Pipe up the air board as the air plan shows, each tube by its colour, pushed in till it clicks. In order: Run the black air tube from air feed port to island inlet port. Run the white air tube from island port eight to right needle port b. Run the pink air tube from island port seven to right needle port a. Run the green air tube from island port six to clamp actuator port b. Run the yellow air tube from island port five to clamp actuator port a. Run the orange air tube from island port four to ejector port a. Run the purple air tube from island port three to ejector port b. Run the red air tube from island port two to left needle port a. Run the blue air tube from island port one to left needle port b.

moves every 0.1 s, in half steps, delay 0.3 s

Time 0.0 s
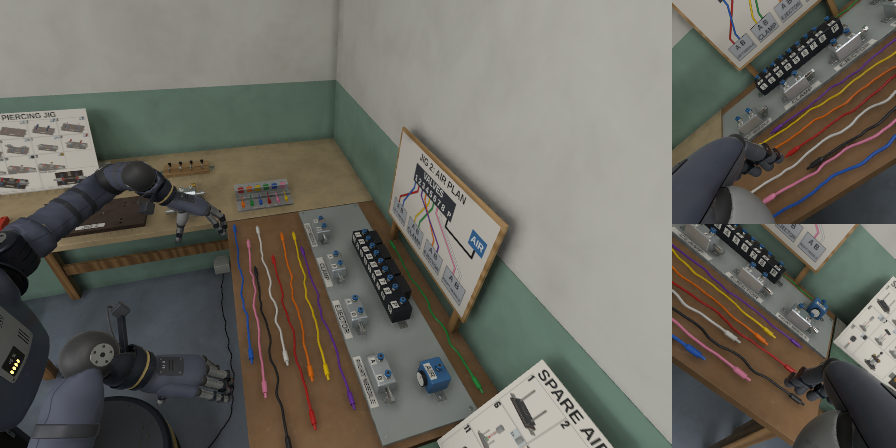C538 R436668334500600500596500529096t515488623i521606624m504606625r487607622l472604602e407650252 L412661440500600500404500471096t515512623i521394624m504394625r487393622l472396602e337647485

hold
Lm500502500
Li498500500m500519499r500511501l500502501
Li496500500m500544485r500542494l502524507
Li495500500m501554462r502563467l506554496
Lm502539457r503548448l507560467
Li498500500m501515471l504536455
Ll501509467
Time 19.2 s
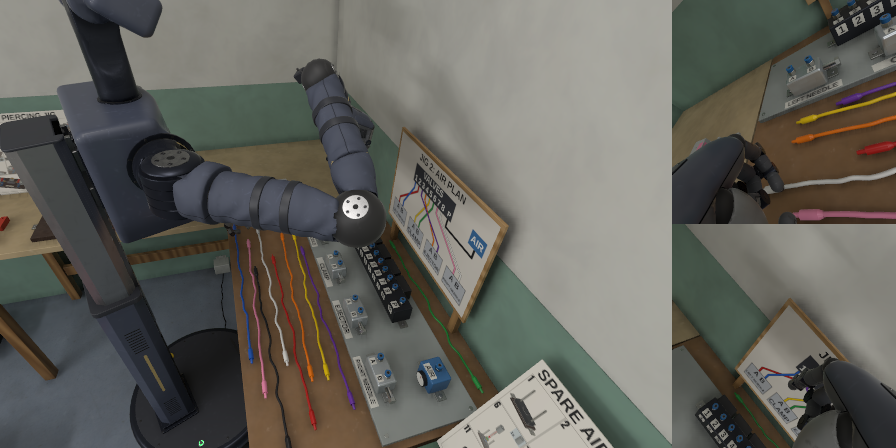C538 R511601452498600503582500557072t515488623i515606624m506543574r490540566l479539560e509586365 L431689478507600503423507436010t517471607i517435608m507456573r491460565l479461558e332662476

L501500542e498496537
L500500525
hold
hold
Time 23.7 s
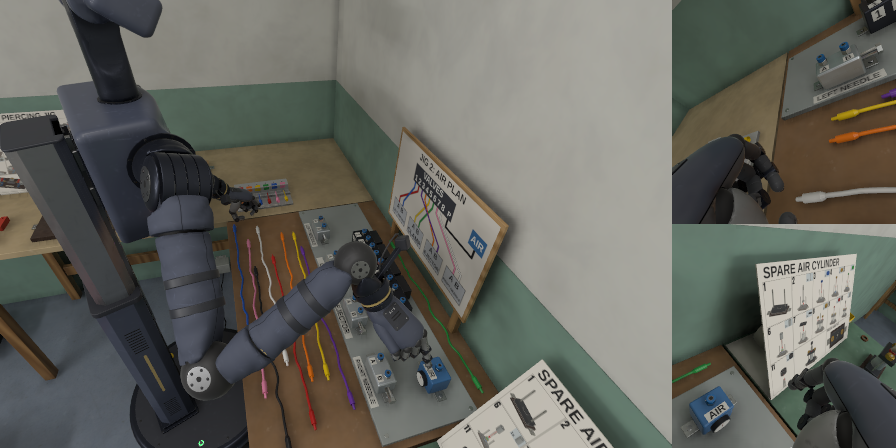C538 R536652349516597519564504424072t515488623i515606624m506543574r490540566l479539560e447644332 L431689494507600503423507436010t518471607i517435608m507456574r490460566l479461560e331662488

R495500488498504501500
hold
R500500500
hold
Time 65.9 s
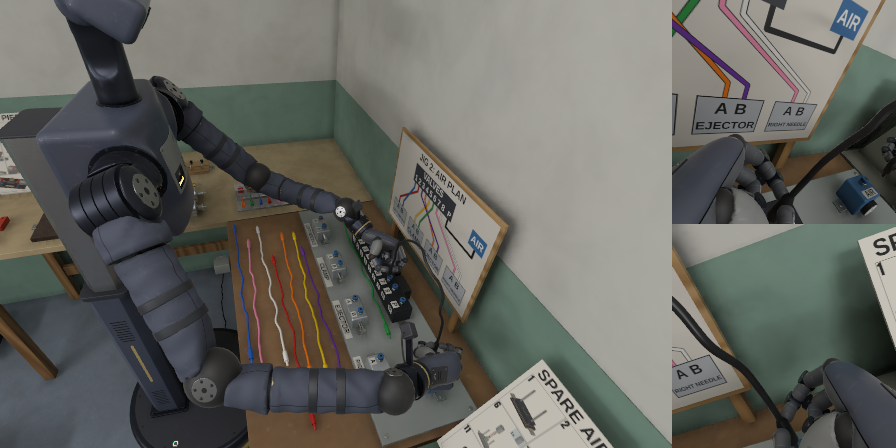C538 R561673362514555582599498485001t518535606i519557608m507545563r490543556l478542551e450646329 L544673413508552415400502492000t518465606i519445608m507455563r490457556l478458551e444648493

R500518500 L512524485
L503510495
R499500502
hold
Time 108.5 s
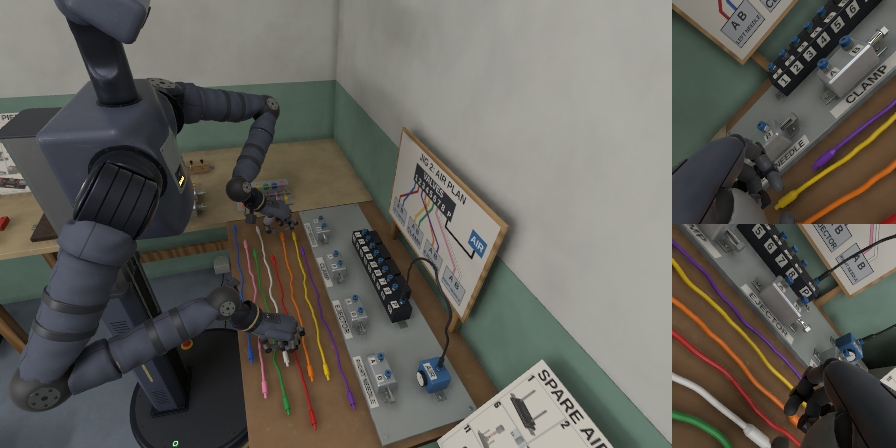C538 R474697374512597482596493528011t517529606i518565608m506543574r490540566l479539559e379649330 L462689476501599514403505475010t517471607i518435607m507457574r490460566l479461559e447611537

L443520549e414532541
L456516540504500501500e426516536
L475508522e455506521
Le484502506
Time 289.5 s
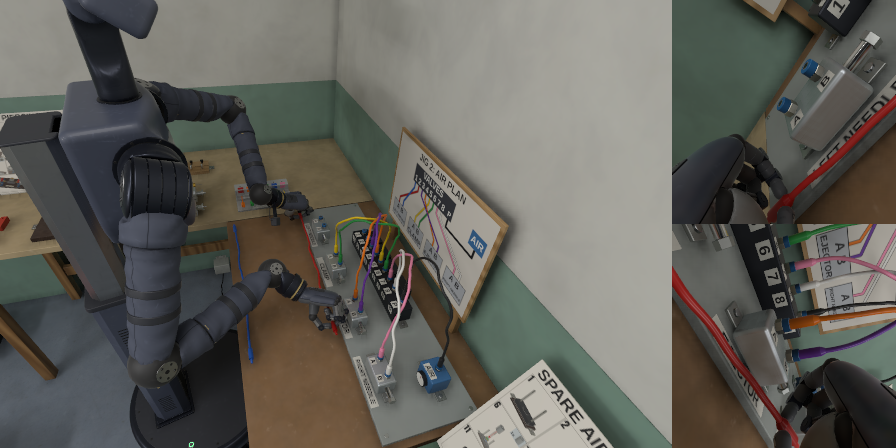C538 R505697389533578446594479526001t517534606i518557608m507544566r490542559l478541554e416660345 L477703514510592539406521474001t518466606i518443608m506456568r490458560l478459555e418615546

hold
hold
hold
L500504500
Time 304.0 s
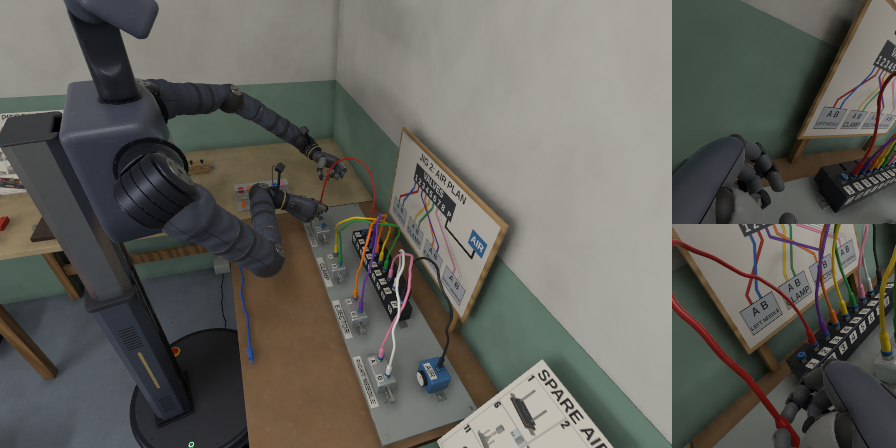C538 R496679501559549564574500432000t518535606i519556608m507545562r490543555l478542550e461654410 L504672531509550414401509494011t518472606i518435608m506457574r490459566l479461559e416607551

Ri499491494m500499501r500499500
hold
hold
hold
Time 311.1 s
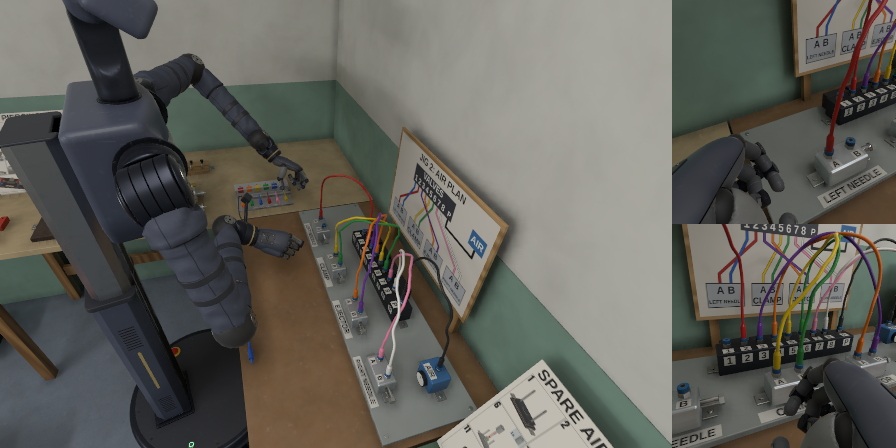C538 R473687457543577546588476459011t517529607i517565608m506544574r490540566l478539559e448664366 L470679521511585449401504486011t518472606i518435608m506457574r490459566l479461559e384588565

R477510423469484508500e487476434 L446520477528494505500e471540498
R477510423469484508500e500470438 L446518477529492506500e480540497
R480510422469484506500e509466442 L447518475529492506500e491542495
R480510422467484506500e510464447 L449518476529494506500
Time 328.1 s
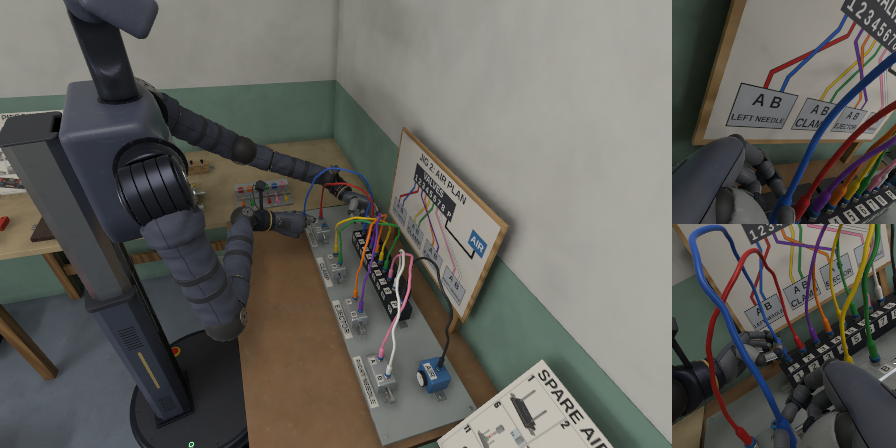C538 R482675480537547580591500459001t519534607i519556608m506545562r490543555l478542551e442666374 L532682477509545411401508494001t518466606i519444608m507455562r490457555l478458550e429638517

L498516501501500502500t500488494i503513492
L498510501t500486493i501514491
Lt500484492i500515490
Lt501482490i503517488
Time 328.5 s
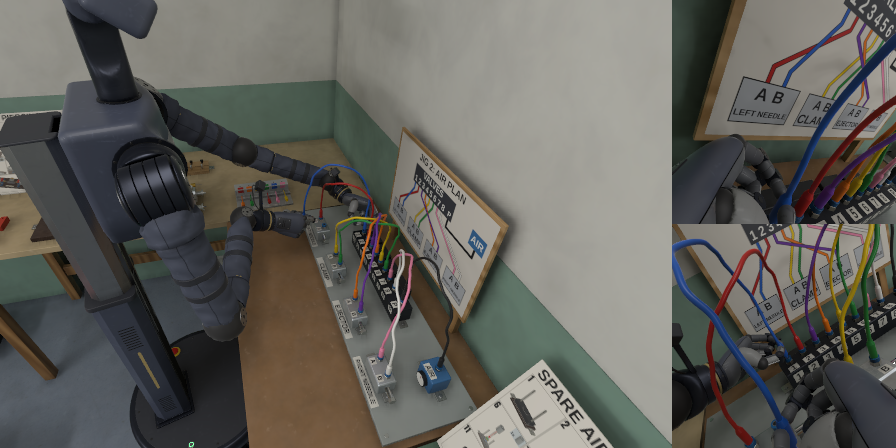C538 R482675480537547580591500459001t519534607i519556608m506545562r490543555l478542551e442666374 L532684477509545411401508494001t519465606i520444608m507455562r490457555l478458550e430638515

Lt501481490i503518488
hold
hold
L498516501503500503500
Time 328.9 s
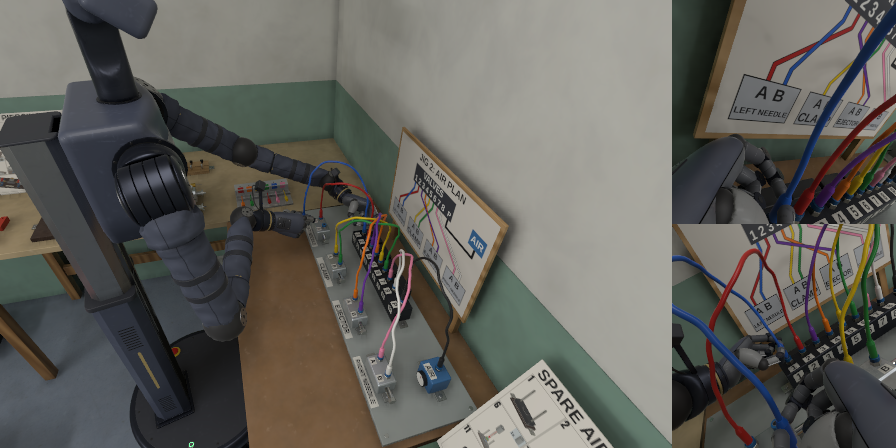C538 R482675480537547580591500459001t519534607i519556608m506545562r490543555l478542551e442666374 L532684477509545411400508494001t519465606i520444607m507455562r490457556l478458551e430638515

L499520502505500505500
L497524503
L495528505
Rt499510495 L495530505
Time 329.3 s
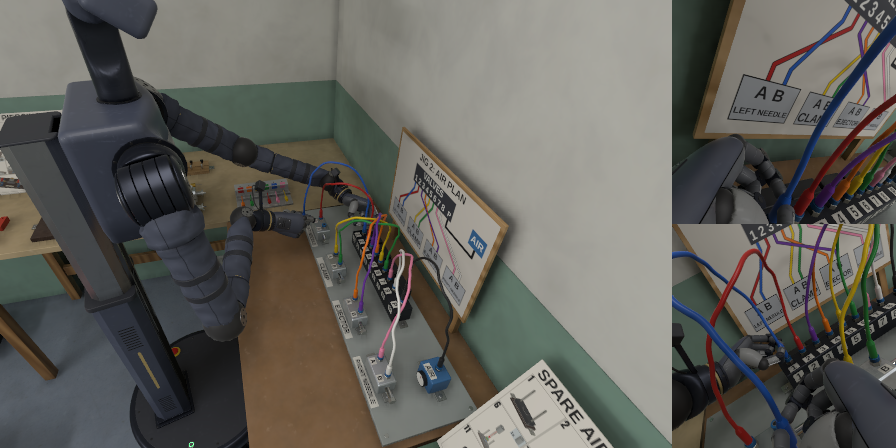C538 R482675480537547580591500459001t519534607i519556608m506545562r490543555l478542551e442666374 L532684477509545411400508494000t518465606i519444608m507455562r490457556l478458551e430637515

L495526503501498502500
hold
L495526505
hold
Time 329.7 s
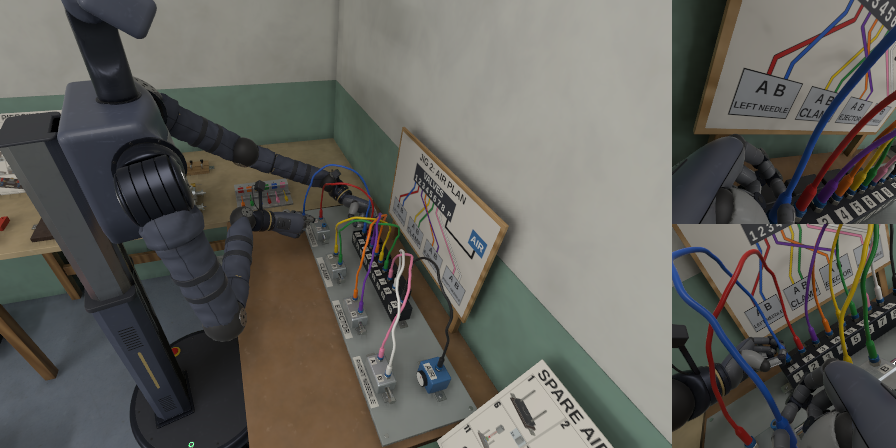C538 R482675480537547580591500459001t519534607i519556608m506545562r490543555l478542551e442666374 L532685477508547412400507495000t519464605i519444608m507455562r490457556l478458551e432637513

hold
hold
L495524505501500504500
hold
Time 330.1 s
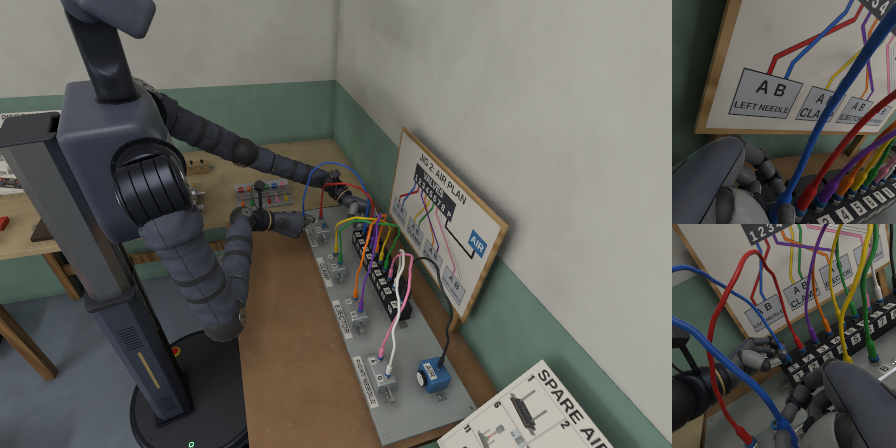C538 R482675480537547580591500459001t518535607i519556608m506545562r490543555l478542551e442666374 L532686477509547412400507494000t519464605i519444608m507455562r490457556l478458551e431637514

hold
hold
L498510501500498500500
L498496499501498496500
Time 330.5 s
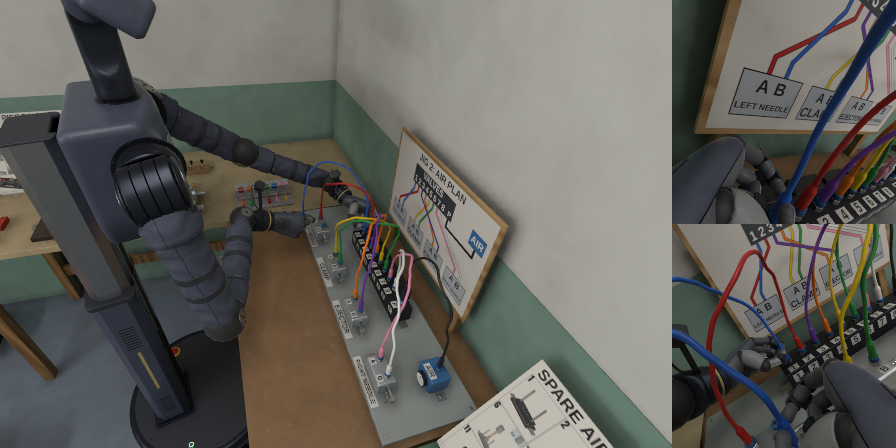C538 R482675480537547580591500459001t517535607i519556608m506545562r490543555l478542551e442666374 L532686477508547412400507494000t519464605i519444608m507455562r490457556l478458551e432637513

L500494500
L500496500
Lt502482489
Lt502483490i504517489
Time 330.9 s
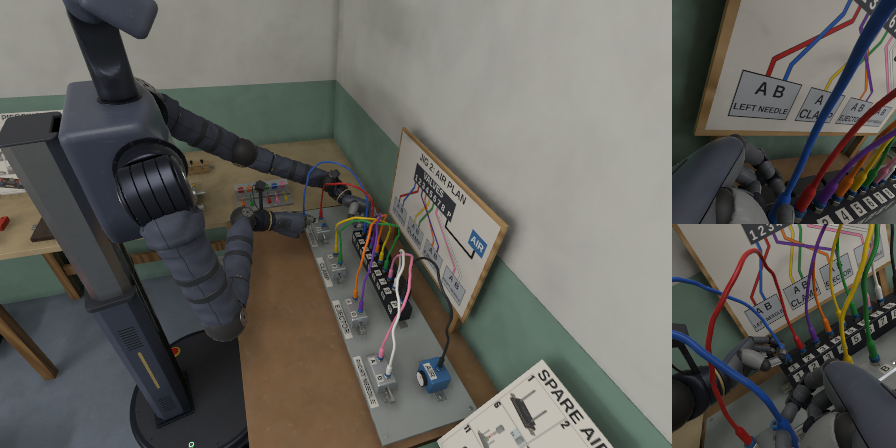C538 R482676480536547580591500459001t517535607i519556608m506545562r490543555l478542551e442666374 L532685477510547413401508493000t518464606i519444608m507455562r490457556l478458551e430638515

L500498500t502482489i504518487
L498506499
L498516501
L498518501502500501500t502483490i504517489
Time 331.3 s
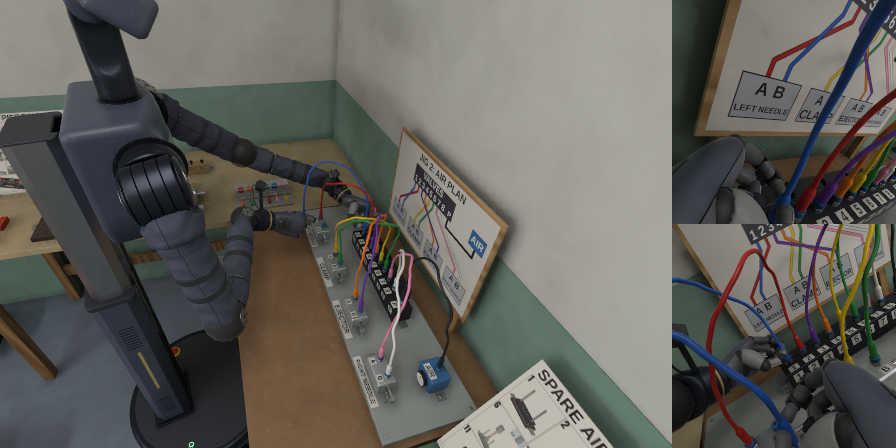C538 R482675480536547580591500459001t517535607i519556608m506545562r490543555l478542551e442666374 L532685477510547412401508493000t518464606i519444608m507455562r490457556l478458551e429638515

Lt501488493i503513492
L498510501t500496498i501505498
L498504499t499501500i500499500e497498512
L498504499t499502500i500498500
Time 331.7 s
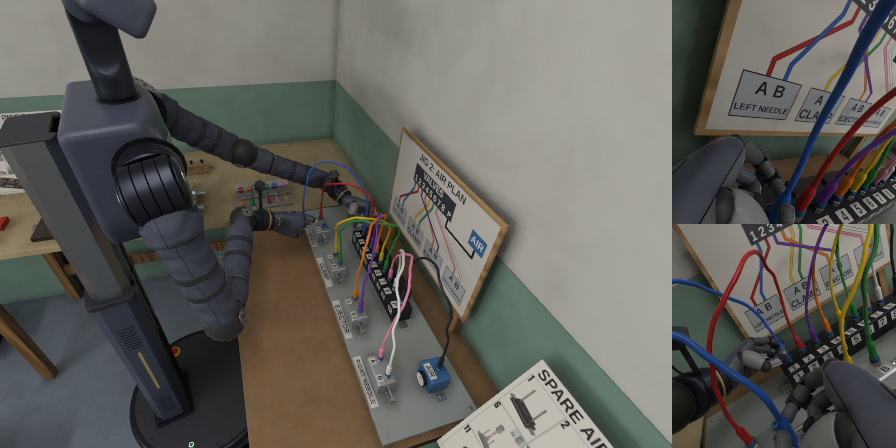C538 R482675480537547580591500459001t517535607i519556608m506545562r490543555l478542551e442666374 L532685477510547412401509493000t519464605i519444608m507455562r490457556l478458551e430638514

Lt500503501i500497500
Lt500504502i500497500
Lt500503500
Lt500500499i500497500m500501502r500501501l500501501
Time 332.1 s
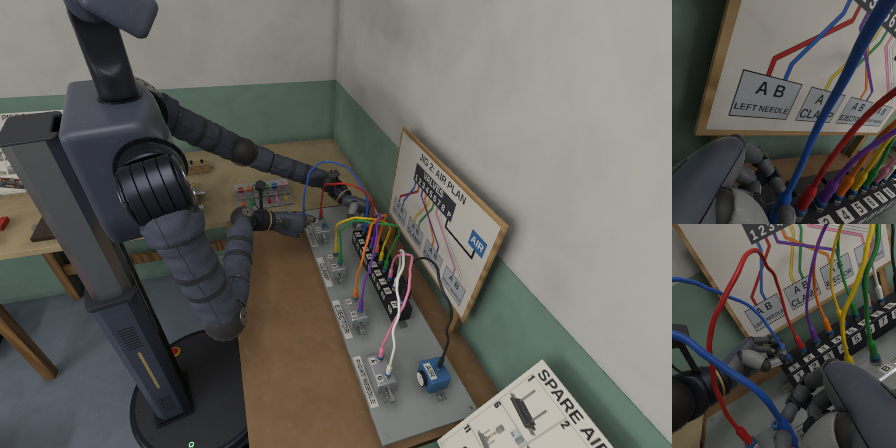C538 R482675481537547580591500459001t517535607i519556608m506545562r490543555l478542551e442666374 L532685477510548413401508493002t519466605i518442608m507455562r490457556l478458551e430638515

L499496504t499501500i499496500m500501506r500501502
L498486522t499502501r500502506l501502505
L494476544m500500506r500501504l500501503
R499500502 L482470566t499501500m499500506r500503504l500501505
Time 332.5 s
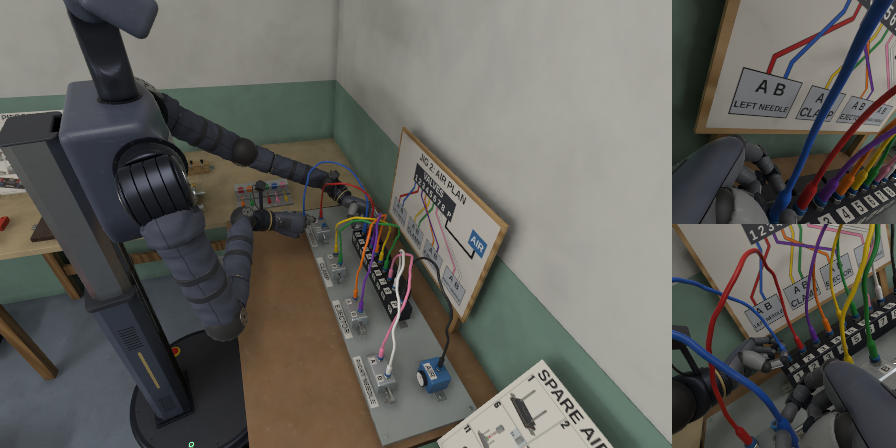C538 R482675480537547580591500459001t517535607i519556608m506545562r490543555l478542551e442666374 L532686477510548413401508493007t519469605i518438608m507456564r490458556l478458551e430638515

R500500506 L468470580r500502503l500501504
R505498518 L458476588m500500503r500501503l501501504
R515498529 L453480589e455490560
R531502531t502509495i502491494e521498530 L451482588r500499502e456488556
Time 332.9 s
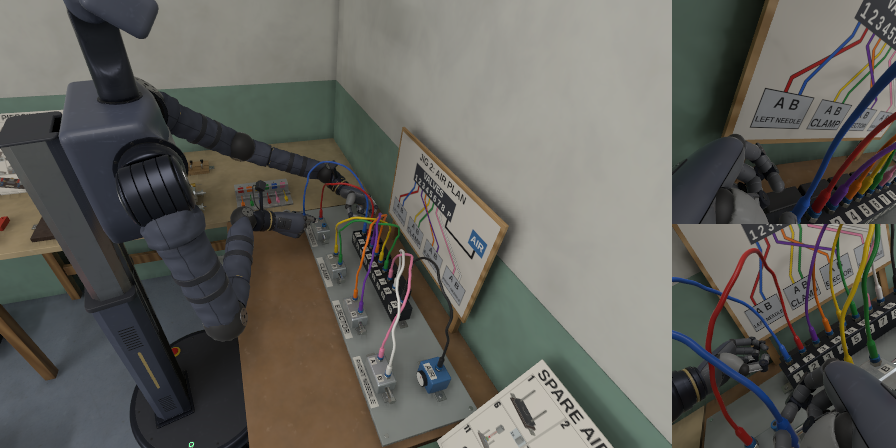C538 R482675481536547580591500459001t517535607i519556608m506545562r490543555l478542551e442666374 L529681488510548413401508493010t518471606i517435608m506456572r490460562l478460557e427636522

R545506527e529494524 L449482588e456488548
R550508522e528492520 L450482586e458488540
R547510519e524492519 L450484584e461486537
R539512515 L452486576r500500501e467486530
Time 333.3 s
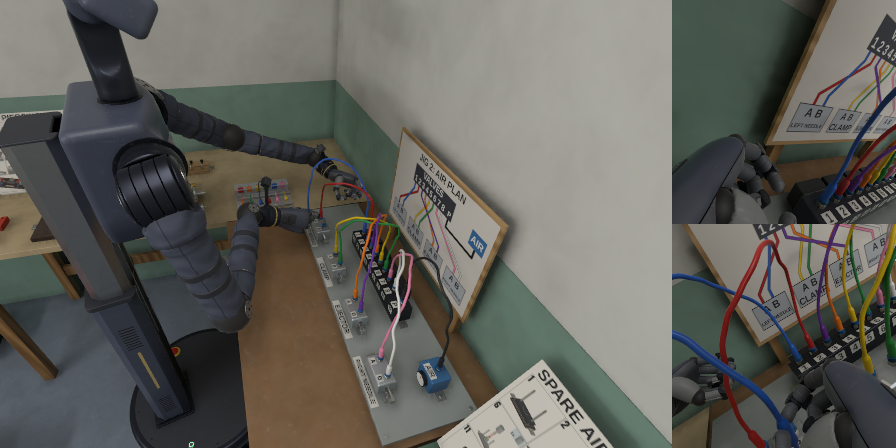C538 R485675486537547580591500459001t518535606i519556608m506545562r490543555l478542551e444666379 L520677505510548413401508493010t517471606i517435608m506456574r490461565l479461559e417635535

R532514511 L456488569e475486524
R521512506 L466488557
R512506501 L473490545
L485496523
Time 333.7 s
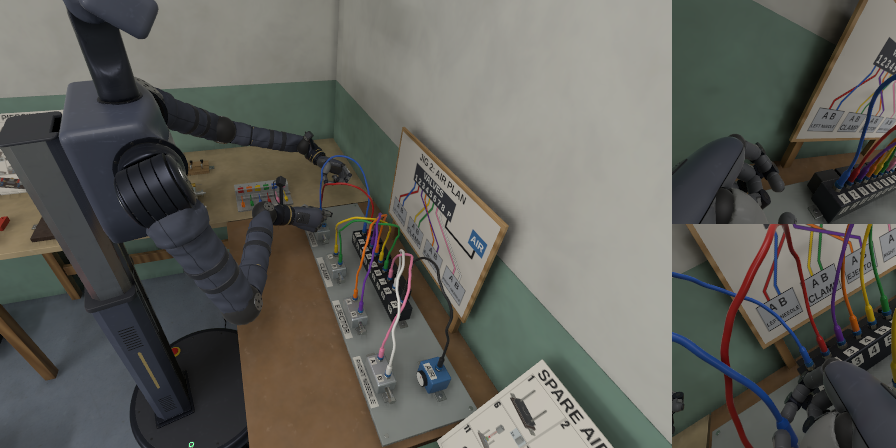C538 R496678491536547580591500459001t518534606i519556608m506545562r490543555l478542551e449665383 L508673524510548413401508493010t517471606i517435608m506456574r490460566l479461559e408632543

hold
L501500498
hold
hold
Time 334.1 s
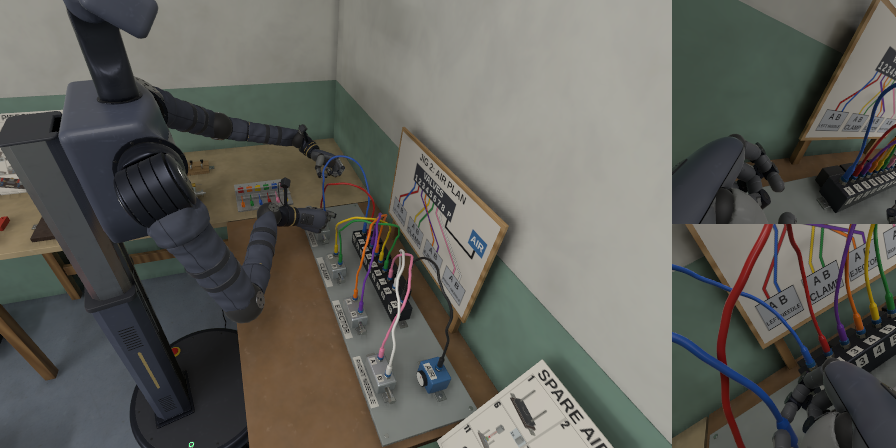C538 R499679491537547580591500459001t518534606i519556608m506545562r490543555l478542551e451664384 L503671532510548413401508493010t517471606i517435608m506456574r490460566l479461559e405630546

hold
R500508500494500498500
R501514498489500495500
R502518499489500495500
R502520499492500498500
R500518500496500499500
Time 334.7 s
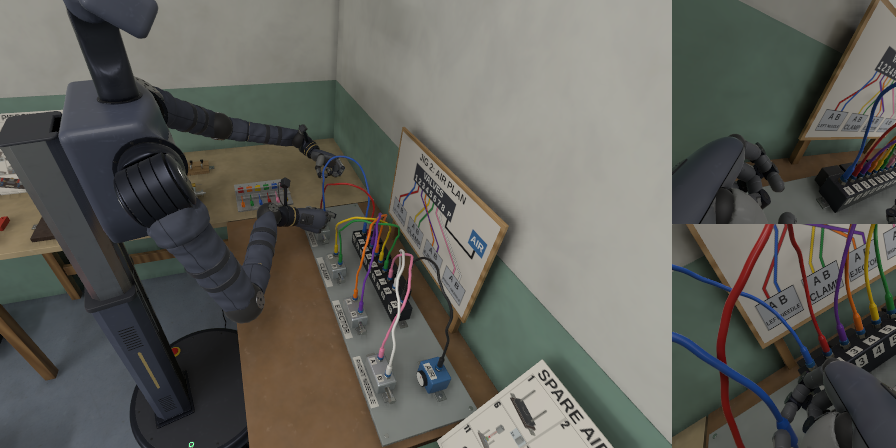C538 R498680491537548580591499459001t518534606i519556608m506545562r490543555l478542551e451664384 L503671532510548413401508493010t517471606i517435608m506456574r490460566l479461559e405630546

R498514499
R498512499
R500512500
R500514500498500501500
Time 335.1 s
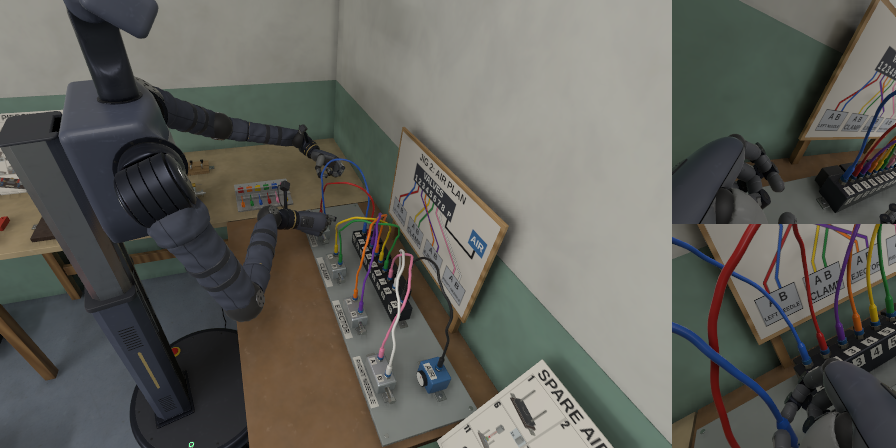C538 R499684491538552577591494459001t518534606i519556608m506545562r490543555l478542551e450664385 L503672532510548413401508493010t517471606i517435608m506456574r490460566l479461559e405630546

R500516500t501511495i502489494
R500514500t501513494i502487492
Rt500515493i501486491
Rt501517492i501484490
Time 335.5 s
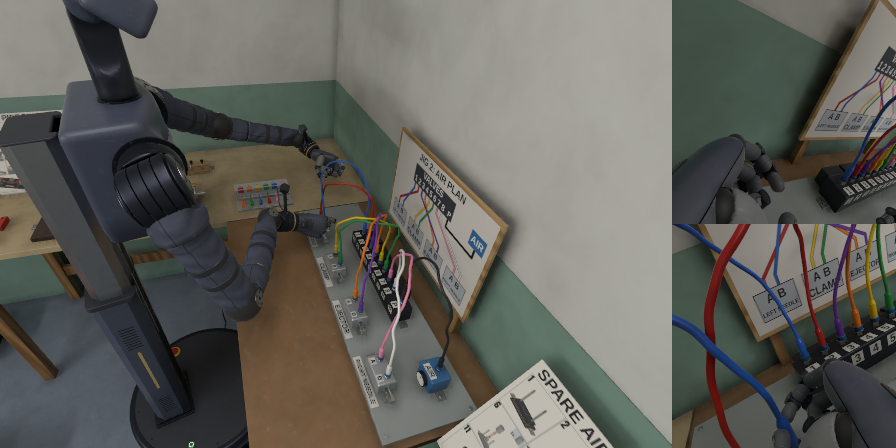C538 R499686491538552577591494459001t519535606i519556607m506545562r490543555l478542551e450664385 L503671532510548413401508493010t517471606i517435608m506456574r490460566l479461559e405630546

R501508498t502518490i503483488
Rt502519489i504482487
hold
R497512497498500499500
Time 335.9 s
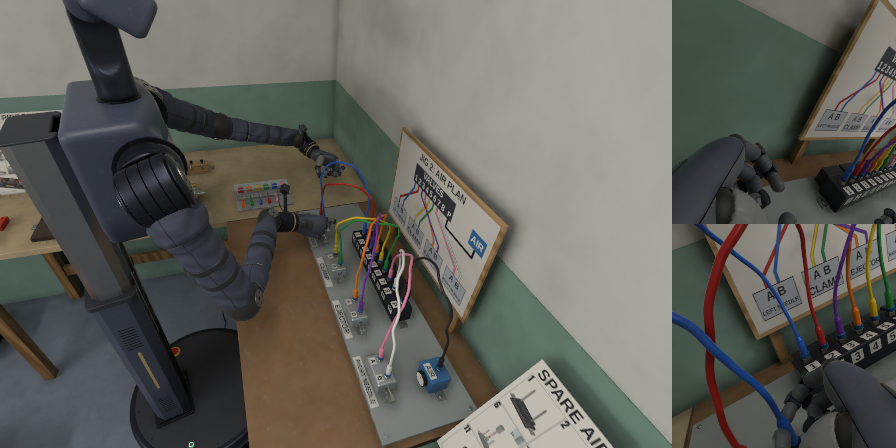C538 R499687491538552576591494459001t519535606i519556608m506545562r490543555l478542551e450664385 L503671532510548413401508493010t517471606i517435608m506456574r490460566l479461559e405630546

R497516497497500497500
R497520497497500497500
R497522497
R497526497
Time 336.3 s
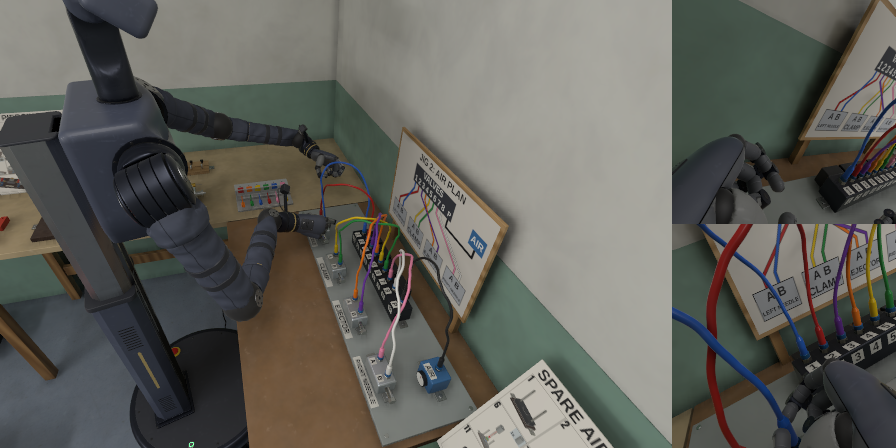C538 R499687491538552576591493459000t519535606i519556608m506545562r490543555l478542551e450664385 L503671532510548413401508493010t517471606i517435608m506456574r490460566l479461559e405630546

R497528497497500503500
Rt500518491
Rt500518490i504482488
hold
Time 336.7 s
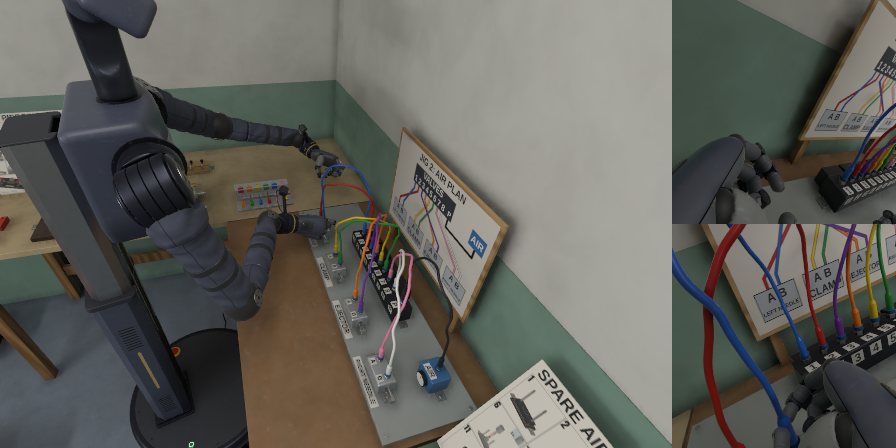C538 R499688491540552576591491459000t520536605i519556607m506545562r490543555l478542551e449665385 L503671532510548413401508493010t517471606i517435608m506456574r490460566l479461559e405630546

hold
R497520497
hold
R499510498498500501500e507500498
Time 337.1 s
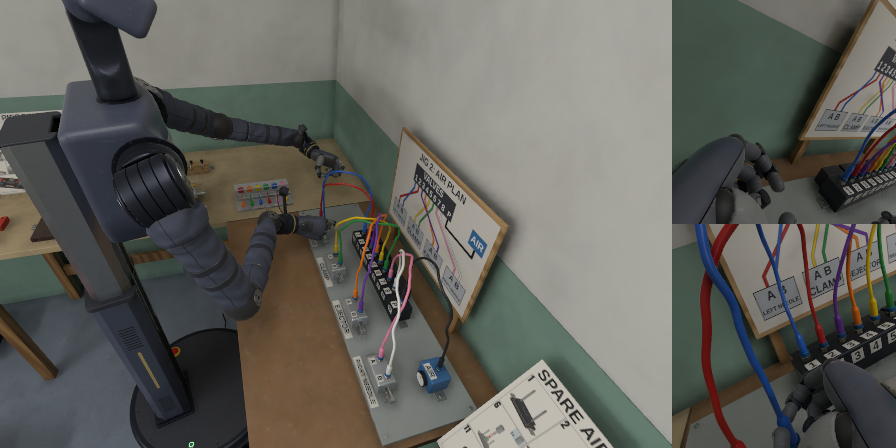C538 R499689491539552576591491459000t520536605i519556607m506545562r490543555l478542551e449665386 L503671532510548413401508493010t517471606i517435608m506456574r490460566l479461559e405630546

R498498499498500499500e509498498
R500494500499500498500
hold
Rt501516491i503484490 L498498499
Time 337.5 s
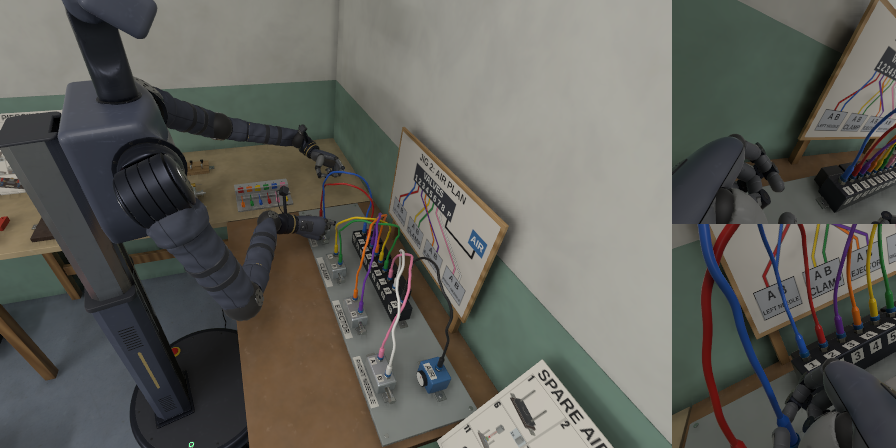C538 R499688491539552575591491459000t520536605i519556608m506545562r490543555l478542551e450664386 L503671532510548413401508493010t517471606i517435608m506456574r490460566l479461559e405630546

Rt501512494i503488493l500500499
Rt500509496i502490495
R498504499i502491495
R498512499t501511494i503489493
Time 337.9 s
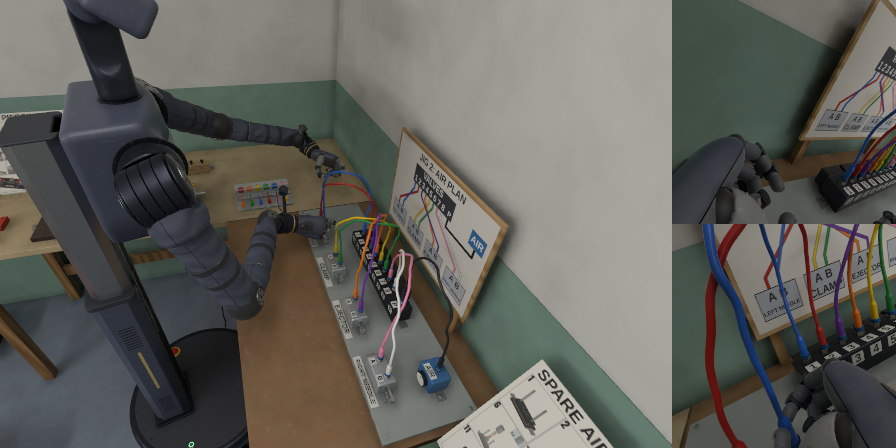C538 R499688491540553575591490459000t519536606i519556608m506545562r490543555l478542551e450664386 L503671532510548413401508493010t517471606i517435608m506456574r490460566l479461559e405630546

R498516499t501513493i502487492l500500501
hold
R498510499t500506497i501494497
R500506500t500499500i500500501l500500499
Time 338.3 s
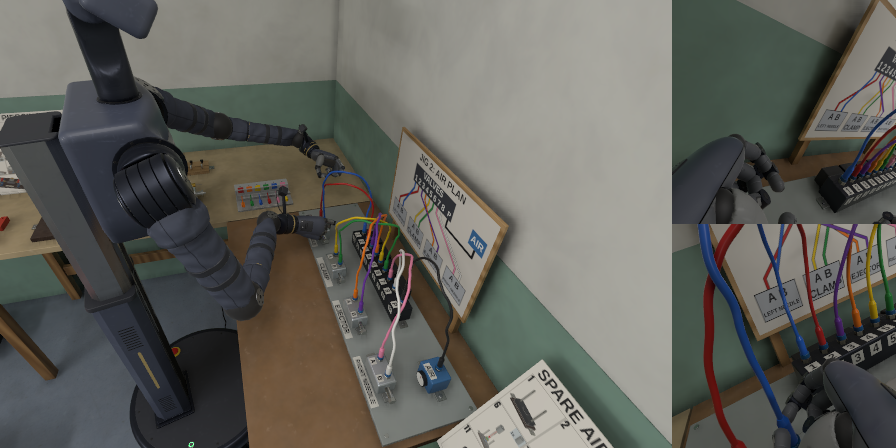C538 R499688491540552575591489459001t519535606i518556608m506545562r490543555l478542550e450664386 L503671532510548413401508493010t517471606i517435608m506456574r490460566l479461559e405630546

R500504500t500498500i500502500
Rt500496501i500503500
Rt499496501i499504500
Rt499497500
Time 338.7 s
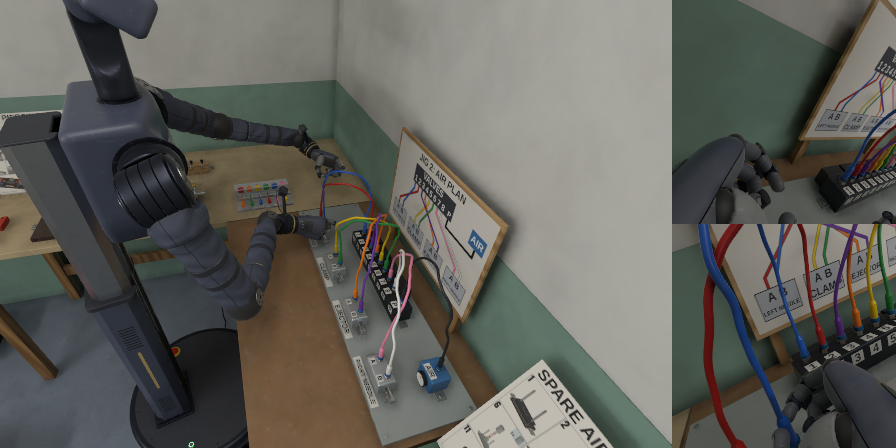C538 R499688491540552575591489459002t520534605i518557608m506545562r490543555l477542550e450664386 L503671532510548413401508493010t517471606i517435608m506456574r490460566l479461559e405630546

Rt499500500i499503500m500499504r500500503l501498502
Rt499500500i500503499m500498507r500499504l501498505 Lt500501500i500499499
R493490488t498492500i499510499m500498507r500498507l501498507 L486500496t499510501i499490499
R485476473t497487502i498514500m500500506r500499503l500500504 L471502492t498511502i498488500
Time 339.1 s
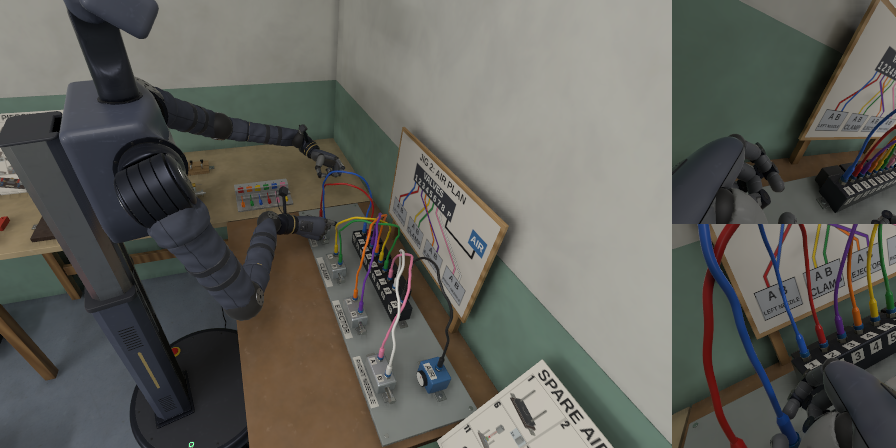C538 R499689491540553575591490459008t519530606i518561608m506545562r490543555l477542550e450664386 L503671532510548413401508493010t517471606i517435608m506456574r490460566l479461559e405630546

R470462459500502500500m500500505r500500502l500500502 L452504485t498509501i499491500
R459450454501504502500t498494500r500500502l501500502e484504460 L438504477t499504499
R448444455501508502500m500500502l501500502e477506469 L431508473
R443440460503512505500t501499499r500500502e467508483 L429512470t501500499
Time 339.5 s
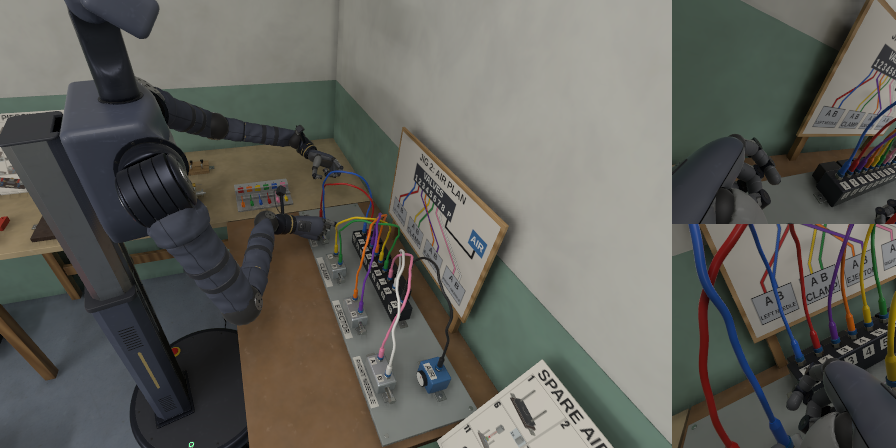C538 R497685487540553575591490459023t516520607i516574608m506544571r490541561l478540556e449665383 L499672531510548413401508493025t516481608i516425608m506456574r490460566l479461559e401630547

R443446451503514505500r500500502l500500502e462508481 L430508469
R446458440503514505500t501500500e461506467 L430502469
R454474425503512505500r500499501e464502451 L431494465
R463484415505512505500r500499501l500499500e467496439 L431486463
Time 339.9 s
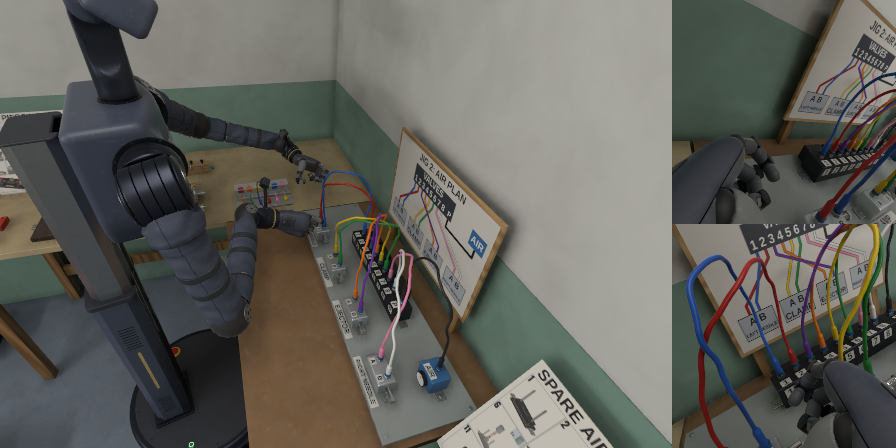C538 R486673477543553573588493453028t516517607i516577608m506543574r490541564l479540558e444666376 L484674525510548413401508493028t516483606i516423608m506456574r490460566l479461559e384632551

R469492415505512503500e470492436 L439480465
R475498423503512503500e475488439 L446478469
R480502435501508502500e482486445 L453482473
R483500448499504502500e486484451 L462486479
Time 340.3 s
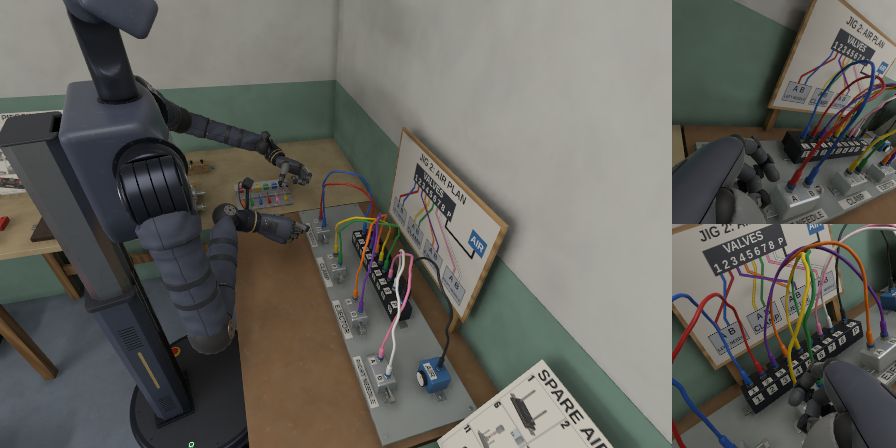C538 R476668460547553570584498445028t516517607i516577608m506544574r490540566l478539560e436666366 L470672517510548413401508493028t516483606i516423608m506456574r490460566l479461559e368628553

R489500466e492488469 L476490487
R495500486500502500500e497494487 L491496495
hold
hold
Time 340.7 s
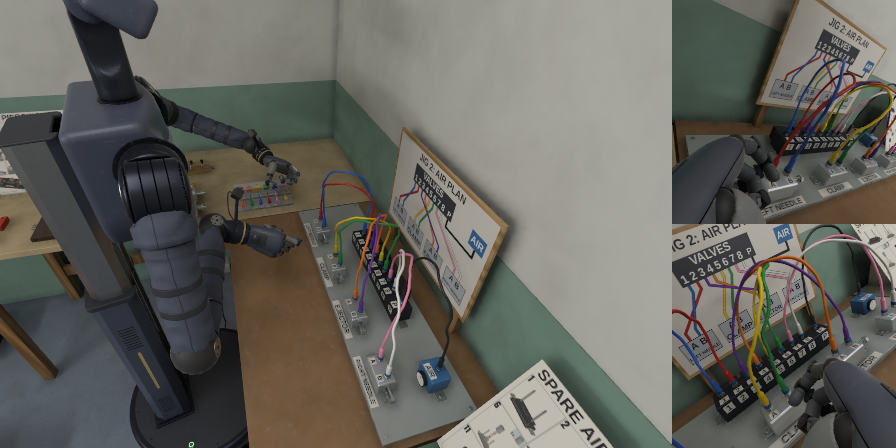C538 R472668447550553568581500441028t516517607i516577608m506544574r490540566l478539559e432663353 L460668512510548413401508493028t516483606i516423608m506456574r490460566l479461559e358622555

L500500500
hold
hold
hold
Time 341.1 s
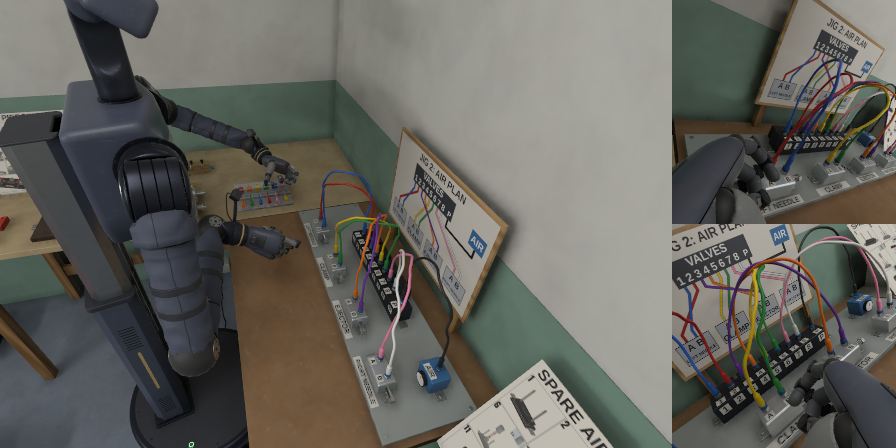C538 R472668446550553568580500441028t516517607i516577608m506544574r490540566l478539559e432663351 L460668512510548413401508493028t516483606i516423608m506456574r490460566l479461559e357622555

hold
hold
hold
hold
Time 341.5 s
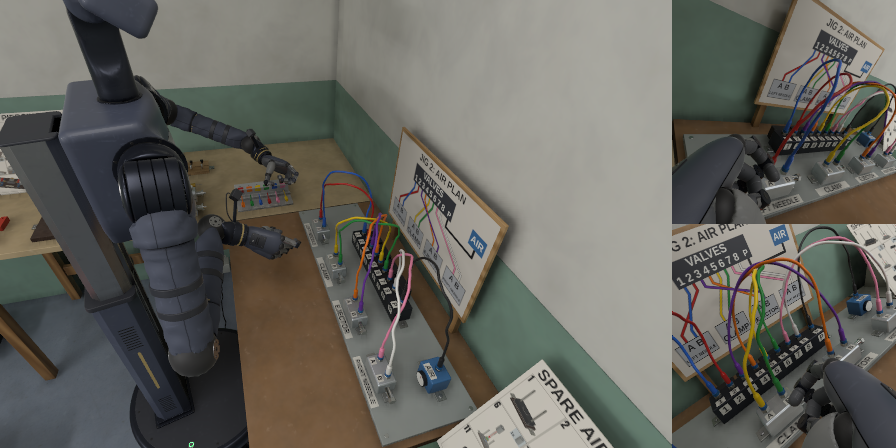C538 R472668446550553568580500441028t516517607i516577608m506544574r490540566l478539559e432663352 L460668512510548413401508493028t516483606i516423608m506456574r490460566l479461559e357622555

hold
hold
hold
hold
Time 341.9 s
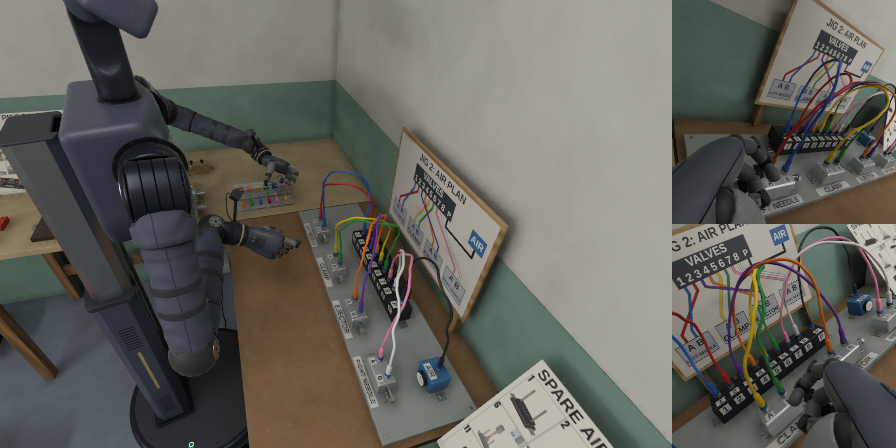C538 R472668446550553568580500441028t516517607i516577608m506544574r490540566l478539559e432663352 L460668512510548413401508493028t516483606i516423608m506456574r490460566l479461559e357621555

done
